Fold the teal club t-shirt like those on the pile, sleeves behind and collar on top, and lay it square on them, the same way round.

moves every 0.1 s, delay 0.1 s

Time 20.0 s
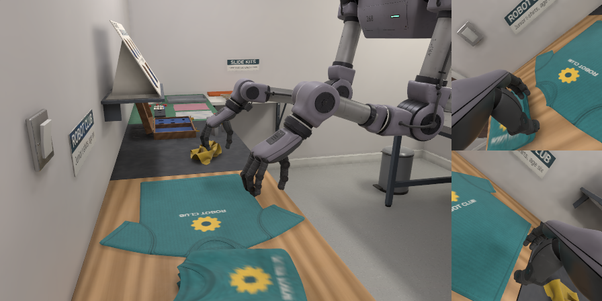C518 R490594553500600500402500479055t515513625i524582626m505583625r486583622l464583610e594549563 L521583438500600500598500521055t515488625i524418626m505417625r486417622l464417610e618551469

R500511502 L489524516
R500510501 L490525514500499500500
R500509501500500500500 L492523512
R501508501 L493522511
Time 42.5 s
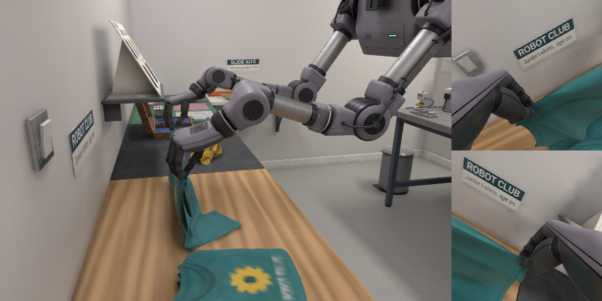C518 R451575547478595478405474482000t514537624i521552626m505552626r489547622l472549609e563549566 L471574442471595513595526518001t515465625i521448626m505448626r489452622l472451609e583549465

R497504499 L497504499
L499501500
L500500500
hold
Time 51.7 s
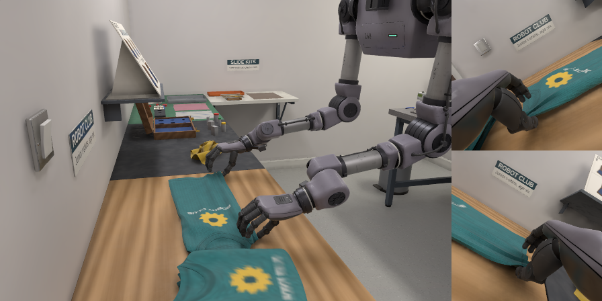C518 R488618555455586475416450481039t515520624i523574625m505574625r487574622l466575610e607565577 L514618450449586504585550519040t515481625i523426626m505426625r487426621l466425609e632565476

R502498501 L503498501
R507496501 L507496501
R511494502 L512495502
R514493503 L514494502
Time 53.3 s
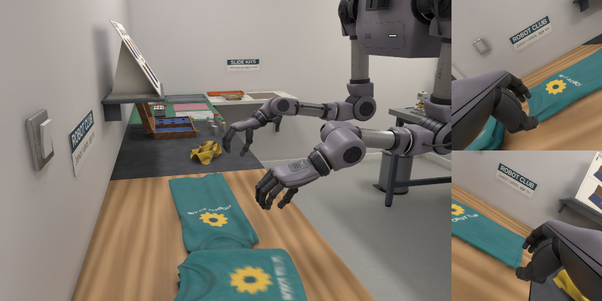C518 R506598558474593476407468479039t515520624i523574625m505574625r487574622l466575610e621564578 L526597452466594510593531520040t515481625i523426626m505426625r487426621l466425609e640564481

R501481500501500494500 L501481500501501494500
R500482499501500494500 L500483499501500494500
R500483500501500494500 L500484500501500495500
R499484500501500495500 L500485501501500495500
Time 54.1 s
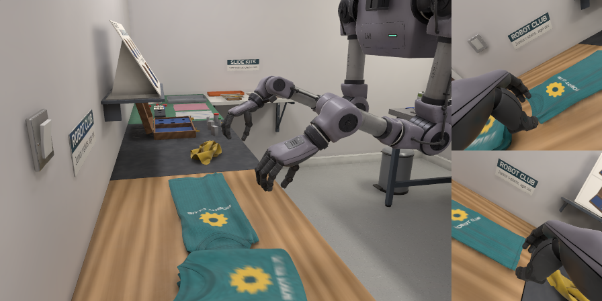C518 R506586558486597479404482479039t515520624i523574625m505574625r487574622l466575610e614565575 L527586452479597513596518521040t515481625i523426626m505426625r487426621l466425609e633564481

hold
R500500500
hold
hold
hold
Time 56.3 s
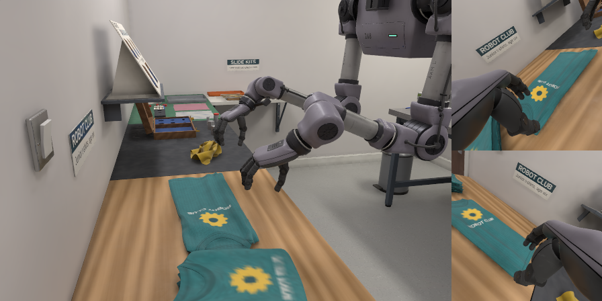C518 R501589548493598481410486460055t515511624i524582625m505582625r486582622l464583610e603564569 L521590458489598516596515476056t515489625i524418625m505418625r486418621l464417609e622564469

R493504488501494500500 L494505507499514500500
R493505488501493500500 L494505507498515500500
R493505488501493500500 L493504507498516499500
R493505488502494499500 L494505508499516499500
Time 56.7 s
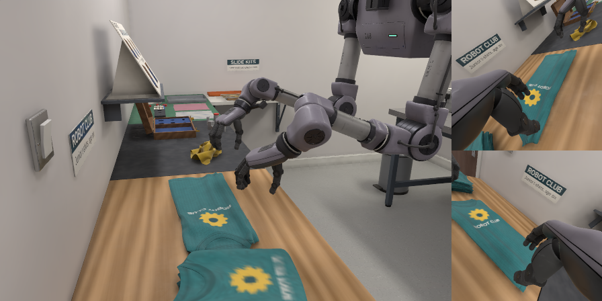C518 R498591543495598482413487452055t515511624i524582625m505582625r486582622l464583610e600563567 L519592461492599515590514458056t515489625i524418625m505418625r486418621l464417609e618564467

R492505487502493499500 L494506508499516499500
R492505487501493499500 L495505508499516499500
R492505488501493500500 L495505509498516499500
R493506487501493500500 L495505509498517499500
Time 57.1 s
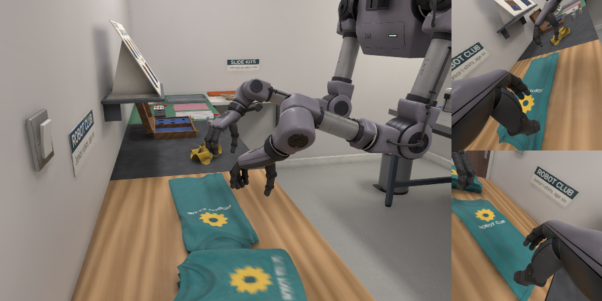C518 R495594538498599484419489442055t515511624i524582625m505582625r486582622l464583610e593562563 L516595464498599514576511435056t515489625i524418625m505418625r486418621l464417609e609562465

R492505486501493500500 L496505509498517499500
R492505486501493499500 L497505509499517500500
R492505486502493499500 L497505510499517500500
R493505487502493499500 L498505509498518501500
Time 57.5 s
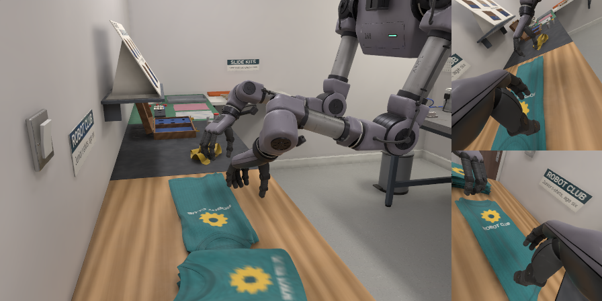C518 R492596533500599486425491435055t515511624i524582625m505582625r486582622l464583610e589560561 L515597468501599512559509420056t515489625i524418625m505418625r486418621l464417609e603560466

R493505487501493500500 L497505509498518502500
R492505487501492500500 L497505510499518501500
R492506487501493499500 L498505510499517501500
R492505487501493499500 L498504509498517501500
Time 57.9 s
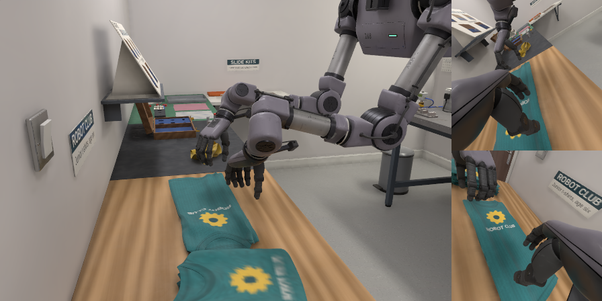C518 R488598526503599488433493426055t515511624i524582625m505582625r486582622l464583610e581557558 L514599472503600509533508406056t515489625i524418625m505418625r486418621l464417609e594556468

R493504487501493500500 L498505509498516501500
R493505488502493500500 L498505509498516501500
R493505488502494500500 L498504508499516501500
R493504488501494499500 L498504509499516501500
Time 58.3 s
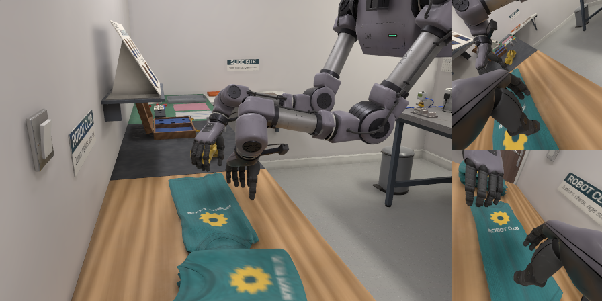C518 R486600522504599491440495420055t515511624i524582625m505582625r486582622l464583610e577554556 L513601475503600506513505401056t515489625i524418625m505418625r486418621l464417609e589553470

R494504489501494499500 L498504508499514501500
R494504490501494500500 L498503508498514501500
R495504490501495500500 L499503508498514501500
R495504491501495500500 L499503508499513501500
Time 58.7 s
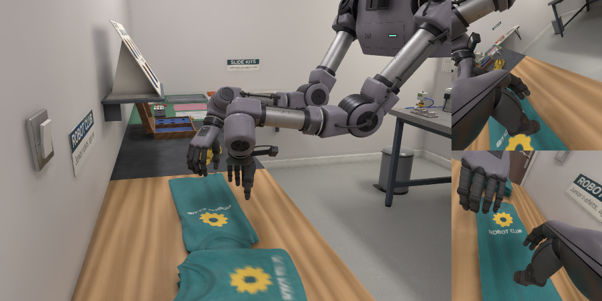C518 R483602517506600493447497415055t515511624i524582625m505582625r486582622l464583610e571551554 L512602479502600503491504400056t515489625i524418625m505418625r486418621l464417609e583549473

R495504491501495500500 L499504507499512501500
R494503491501495500500 L499503507499511501500
R495503491501496500500 L498503506499511501500
R496503492500496499500 L499502506499510501500
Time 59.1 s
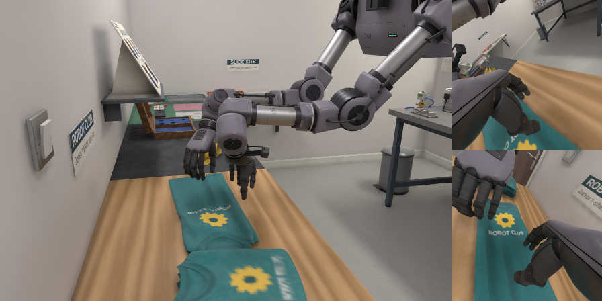C518 R481604513507600495454499411055t515511624i524582625m505582625r486582622l464583610e565546551 L512604482501600502472502404056t515489625i524418625m505418625r486418621l464417609e577545476

R496503492500496499500 L499502506499510501500
R496502494501497500500 L499502505499509501500
R497502494501497500500 L499502504499507500500
L500501503500504500500
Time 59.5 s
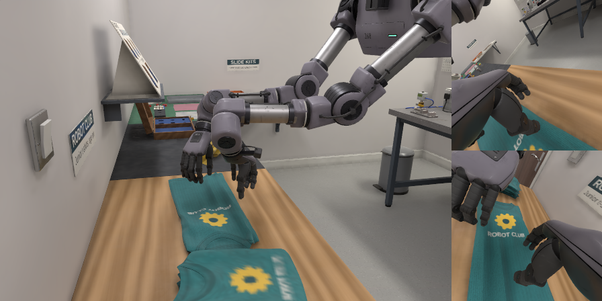C518 R480605510508600496458500409055t515511624i524582625m505582625r486582622l464583610e560542550 L511605484500600500460500408056t515489625i524418625m505418625r486418621l464417609e574542478

R499500499 L500501501500502500500
hold
L500500500
B500499501
B501494505
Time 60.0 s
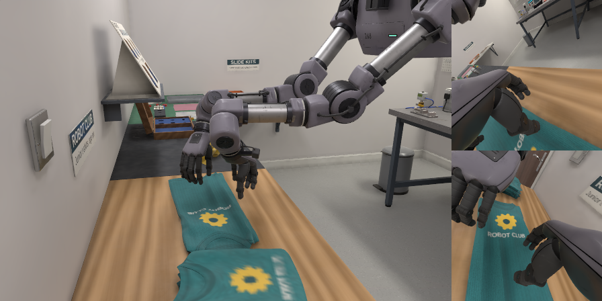C518 R479605510508600496459500409055t515511624i524582625m505582625r486582622l464583610e560542550 L511605484500600500458500409056t515489625i524418625m505418625r486418621l464417609e573541478

B503485514
B505475525
B507464537
B509456545
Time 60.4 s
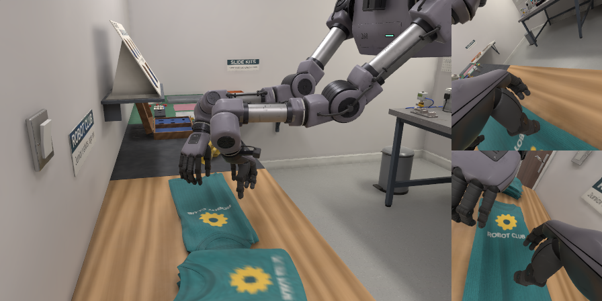C518 R478605509508600497462500407055t515511624i524582625m505582625r486582622l464583610e557542553 L511605485500600500462500408056t515489625i524418625m505418625r486418621l464417609e573541481

B512448553
B514441560
B515436565
B515434568
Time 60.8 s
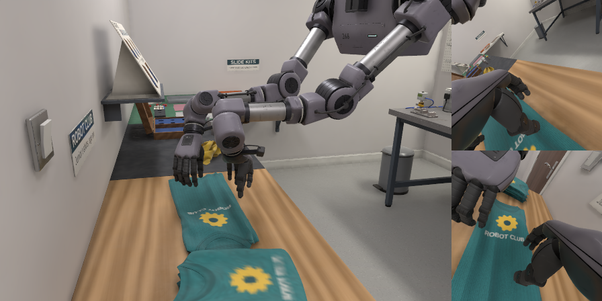C518 R472605505509600498479500402055t515511624i524582625m505582625r486582622l464583610e540542563 L509605487500600500478500402056t515489625i524418625m505418625r486418621l464417609e571541496

B516433569
B516433569
B516435567
B515438564
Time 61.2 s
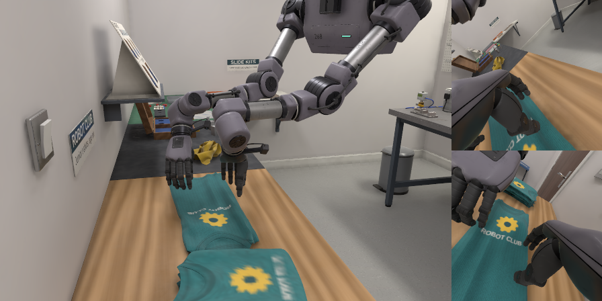C518 R467605500509600500499500400055t515511624i524582625m505582625r486582622l464583610e522542570 L507605490500600500498500400056t515489625i524418625m505418625r486418621l464417609e565541510

B513443559
B511449552
B510457545
B507467534
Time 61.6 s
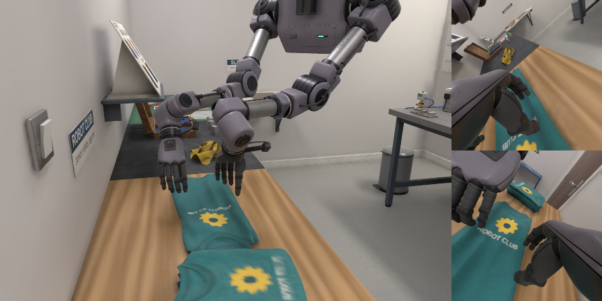C518 R464605495509600502514500401055t515511624i524582625m505582625r486582622l464583610e510542572 L504605491500600500514500401056t515489625i524418625m505418625r486418621l464417609e560541519

B505477524
B502487514
hold
hold
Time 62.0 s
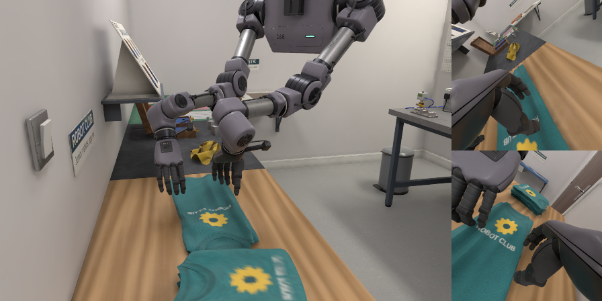C518 R462605492509600502522500402055t515511624i524582625m505582625r486582622l464583610e502542573 L503605491500600500521500402056t515489625i524418625m505418625r486418621l464417609e557541523

hold
hold
hold
hold
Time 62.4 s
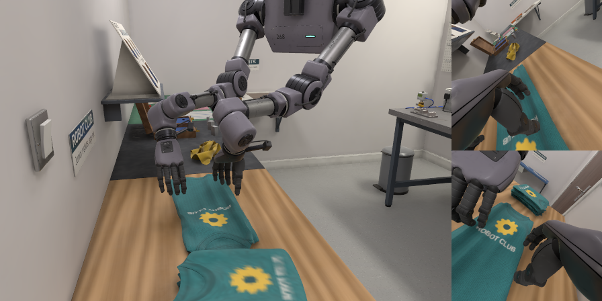C518 R462605492509600502522500402055t515511624i524582625m505582625r486582622l464583610e503542573 L503605491500600500521500402056t515489625i524418625m505418625r486418621l464417609e557541523

R501502500 L499502502
R502505500 L498505505
R502508500499499500500 L498507508
R502509500 L498509508501499500500
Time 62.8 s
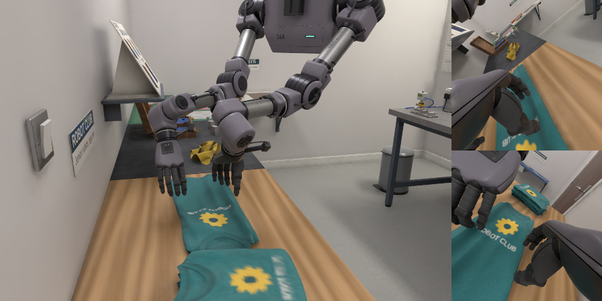C518 R463607492509600502522500403055t515511624i524582625m505582625r486582622l464583610e503542573 L503607493500600500521500402056t515489625i524418625m505418625r486418621l464417609e556541524

R502510500498500501500 L497510509
R503511500 L497511509500499501500
R503512501499499501500 L497511510500499501500
R501511500499499501500 L498512510
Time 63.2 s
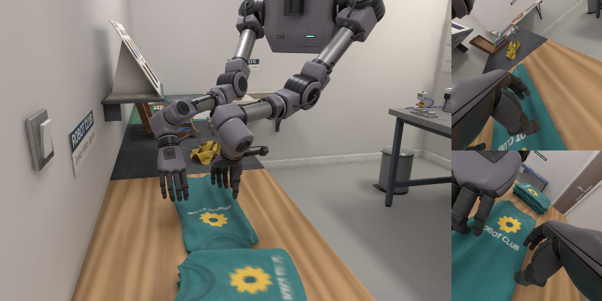C518 R464611492508600500523498403055t515511624i524582625m505582625r486582622l464583610e503542573 L502611497500600501523501403056t515489625i524418625m505418625r486418621l464417609e556542526

R500510499 L497511508
R500510500 L498510508
R501510501 L498509507
R500507500 L499507505
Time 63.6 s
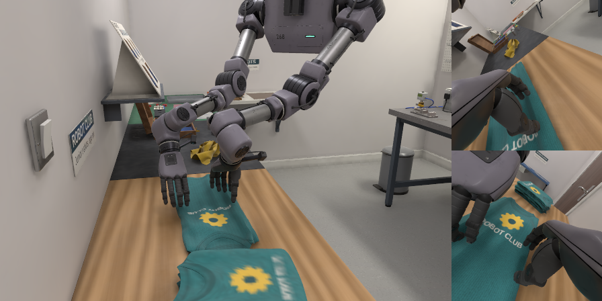C518 R464615492507600499523498403055t515511624i524582625m505582625r486582622l464583610e502542573 L501615500500600501523501403056t515489625i524418625m505418625r486418621l464417609e556542527

R500503500 L499504502
R500501500
hold
hold
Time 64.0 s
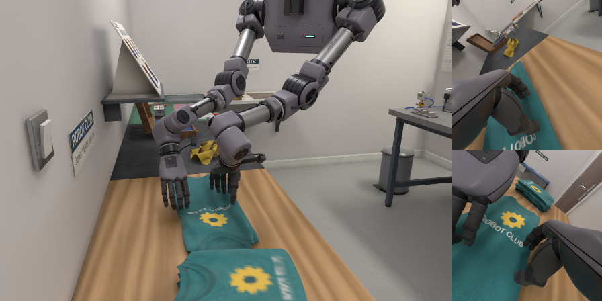C518 R464617492507600499523498403055t515511624i524582625m505582625r486582622l464583610e501541573 L500617501499600501523501403056t515489625i524418625m505418625r486418621l464417609e555542527

hold
hold
R500500499
L501500500
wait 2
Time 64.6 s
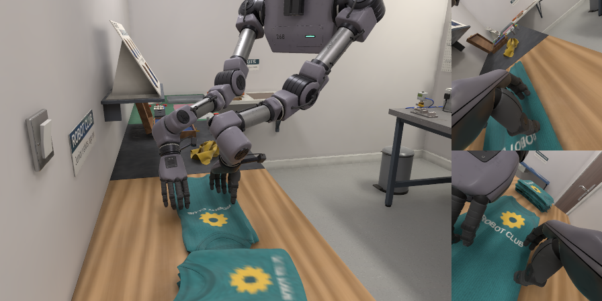C518 R464617492507600499523498403055t515511624i524582625m505582625r486582622l464583610e501541572 L501617501499600501523501403056t515489625i524418625m505418625r486418621l464417609e556542528

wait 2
R501504500 L500504500
R501508500 L500507500
R500510500 L500509500
R500509499 L500509500500499500500
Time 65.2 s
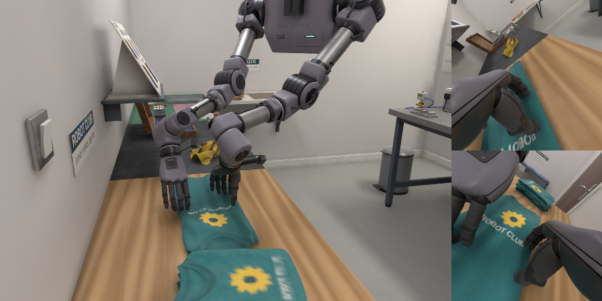C518 R465619492507600499523498403055t515511624i524582625m505582625r486582622l464583610e500540571 L501619501500600501523501403056t515489625i524418625m505418625r486418621l464417609e555541526

R500507500 L500507500
R500505500 L500505500
R500505501 L500503500
R500505501 L500503500
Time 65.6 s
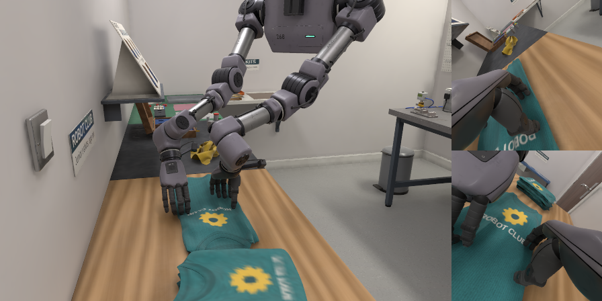C518 R465621492507600499523498403056t515511624i524582625m505582625r486582622l464583610e498538570 L501621501500600501523501403056t515489625i524418625m505418625r486418621l464417609e555540525

hold
R501504502 Lt499501500i500499500
R502503502i500501500m500501501 L501503501
hold
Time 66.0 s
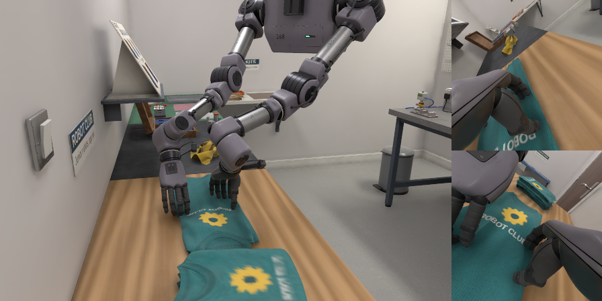C518 R464621491507600500523498403056t516510624i524582625m505582625r486582622l464583610e498537570 L500621500500600501523501403055t516488624i524418625m505418625r486418621l464417609e554540525

Rt498502500m500502501 Lm500500501
Lt498502500
Rm500502500 L501502501
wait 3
Lt499502500
Rt499502500
Rm500502501
Lm500499500
Rt499503500i500498500m500499500r500498500 Lt499499500i500502500m500502500r500502500l500502500
Rt500506500i500495500m500495500r500495500l501497500 Lt500495500i500505500m500505500r500505500l501505500
Rt500505500
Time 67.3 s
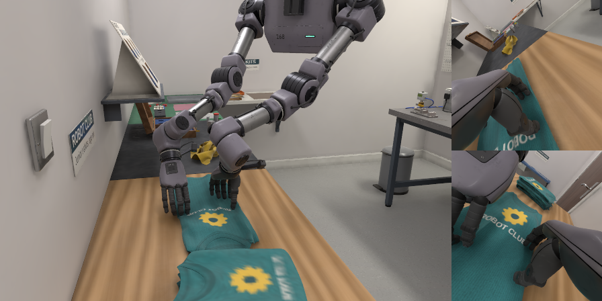C518 R464621491507600499523498403055t515511624i524581625m505581625r486580622l465582610e498538570 L500621500500600501523501403054t515488624i524419625m505419626r486419621l465419609e555540525

Rt500505500i500495500m500495500r500495500 L501503501i500505500m500505500r500505500l501505500
Rt500505500i500495500m500495500r500495500l501497500 Lt500496500i500505500m500505500r500505500l501505500
Ri500495500m500495500r500495500 Lt500496500i500505500m500505500r500505500l501505500
Rt500505500i500495500m500495500r500495500 Lt500495500i500505500m500505500r500505500l501505500
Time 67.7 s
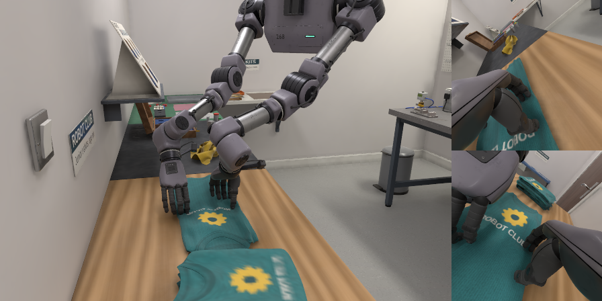C518 R464621491507600499523498403047t515513624i523576625m505576625r487575622l465579610e498538570 L500621500499600501523501403047t515486624i523424625m505424625r487425621l466425609e554540525

Rt500505500i500495500m500495500r500495500l501497500 Li500505500m500505500r500505500l501505500
Rt500505500i500495500m500496500r500495500 Lt500495500i499505500m500505500r500505500l501505500
Rt500505500i500495500m500496500r500495500 Lt500495500i499505500m500505500r500504500l501505500
Rt500506500i500495500m500496500r500495500l501498499 Lt500494500i499506500m500505500r500504500l501505500
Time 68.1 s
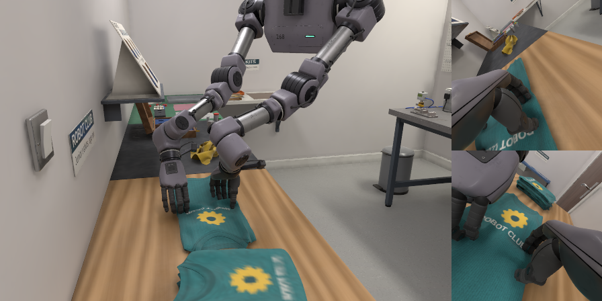C518 R464621491507600499523498403040t515516625i523571625m505571625r487569622l466575610e498538570 L500621500499600501523501403039t515483625i523429626m505429625r487431621l467431609e554540525

R502504502i499495500m500496501r500495500l500498499 Lt500494500i499506500m500505500r500504500l501505500
Rt500506500i499494500m500496501r500495500l501496500 L502502502t500494500i499506500m500505500r500504500l501505500
Rt500506500i499494500m500495500r500495500l501495500 Lt500493500i499506500m500505500r500504500l501505500
Rt500507500i499494500m500495500r500495500l501495500 L502503502t500493500i499507500m500505500r500504500l501505500
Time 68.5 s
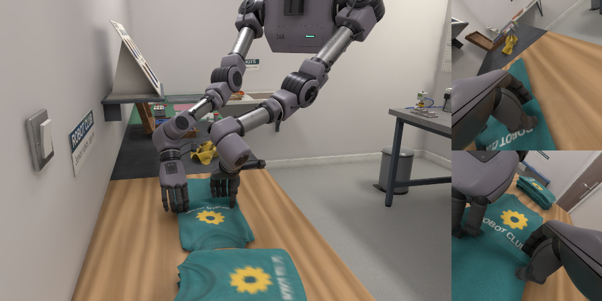C518 R464621491507600499523498403030t515519625i522564626m505565625r488562622l467571609e498537570 L500621500499600501523501403027t514478625i522436626m505436625r488436621l469438609e555540525

Rt500507500i499493500m500495500r500495500l501495500 Lt501493500i499507500m500505500r500504500l501505500
Rt500507499i499493499m500495500r500495500l501495500 Lt501492500i499508500m500505500r500504500l501505500
R502504503t500508499i499493499m500495500r500495500l501496500 Lt501492499i499508499m500506500r500504500l501506500
Rt500508499i499493499m500495500r500495500l501495500 Lt500491499i499509499m500506500r500505500l501506500
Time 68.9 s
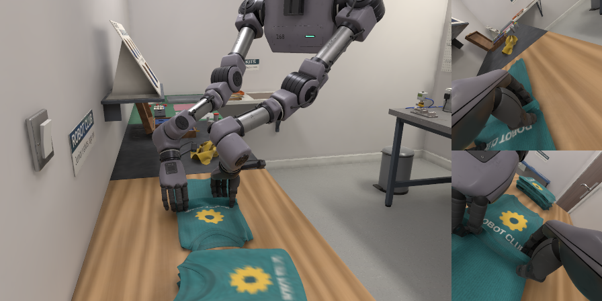C518 R464621491507600499523498403020t515524625i521558626m505560625r488557622l468565609e498537570 L500621500499600501523501403017t515474625i521442627m505441626r488441621l470444610e555540525

Rm500495500r500495500l501495500 Lt500491499i499509498m500506499r500505500l501506500
Rt500506500i499494500m500495500r500494500 Lt501497500i499509498m500506500r500505500l501505500
Rt500506500i499495499m500495500r501494500l501495500 Li500505499m500506500r500505500
Rt500506500i499494499m500495500l501495500 Lt501498499m500506500r500505500
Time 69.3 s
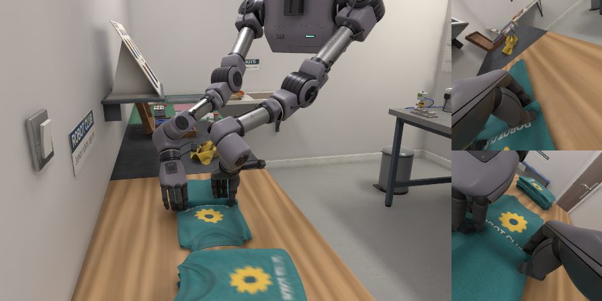C518 R464621491507600499523498403010t515528625i521552626m505554625r489549622l469560609e498538570 L500621500499600501523501403009t515471625i521448626m505447626r489447622l471451610e554540525

Rt500502499m500495500l501495500 Lt501495499i500504499r500505500
Ri500498500m500495500l501495500 Lt501482496i499509497m500504498r500505500
Rt500511498i500496499m500498499l501494500 Lt503471491i499514494m500506496
Rt501523494i499490496m500496497l501494500 L502503501t504463485i498519491m500509494
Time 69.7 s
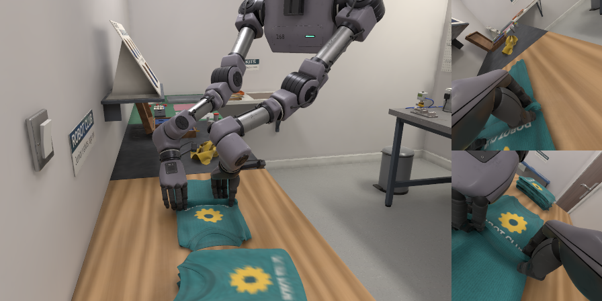C518 R464621491507600499523497403007t515527625i521549625m505550626r489547622l470554609e498538570 L500621500499600501523501403005t514469625i521449626m505449626r489452622l472451610e554540525

Rt503534488i499485493m500494496l501495500 Li498520491
Rt504535485i499482491m500492495
Lm500510495
hold
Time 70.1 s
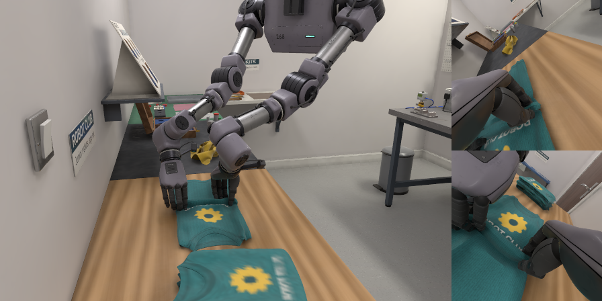C518 R464621491507600499523498403004t515532624i521550625m505552625r489547622l472548610e498538570 L500621500499600501523501403003t514467625i521449626m505449626r489452622l472451610e554540525

Rm500491496 Lt505466485i498521490
Rt503533486 Lm500511494
hold
Ri498481491
Rm500490496
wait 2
Ri498480491m500490495
R502503502
hold
R502504502t504535485m500490495
